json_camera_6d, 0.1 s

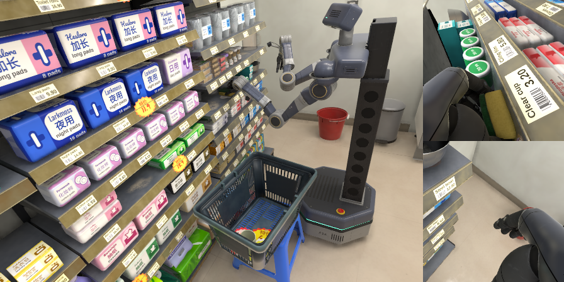R 481 -515 1823, -9 87 48, 35 -43 83, 96, tips 15 -12 123, 21 106 124, 4 106 125, -13 107 122, -28 104 102. L 120 -331 1706, -61 25 75, -58 51 -64, 39, tips 15 -13 125, 21 -67 126, 3 -66 126, -12 -58 122, -28 -60 109. Camera 1508, -14 -85 -51
{"right": {"position": [0.481, -0.515, 1.823], "rotation": [-0.933, -0.243, 0.267, 0.350, -0.429, 0.833], "gripper": 0.096, "thumb": [0.015, -0.012, 0.123], "index": [0.021, 0.106, 0.124], "middle": [0.004, 0.106, 0.125], "ring": [-0.013, 0.107, 0.122], "little": [-0.028, 0.104, 0.102]}, "left": {"position": [0.120, -0.331, 1.706], "rotation": [0.542, 0.823, 0.166, -0.579, 0.510, -0.637], "gripper": 0.039, "thumb": [0.015, -0.013, 0.125], "index": [0.021, -0.067, 0.126], "middle": [0.003, -0.066, 0.126], "ring": [-0.012, -0.058, 0.122], "little": [-0.028, -0.060, 0.109]}}

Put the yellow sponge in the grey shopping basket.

{"right": {"position": [0.481, -0.515, 1.823], "rotation": [-0.933, -0.242, 0.267, 0.350, -0.429, 0.832], "gripper": 0.096, "thumb": [0.015, -0.012, 0.123], "index": [0.021, 0.106, 0.124], "middle": [0.004, 0.106, 0.125], "ring": [-0.013, 0.107, 0.122], "little": [-0.028, 0.104, 0.102]}, "left": {"position": [0.104, -0.318, 1.690], "rotation": [0.543, 0.823, 0.169, -0.578, 0.511, -0.636], "gripper": 0.024, "thumb": [0.015, -0.021, 0.125], "index": [0.021, -0.063, 0.126], "middle": [0.004, -0.062, 0.125], "ring": [-0.012, -0.058, 0.122], "little": [-0.028, -0.060, 0.109]}}
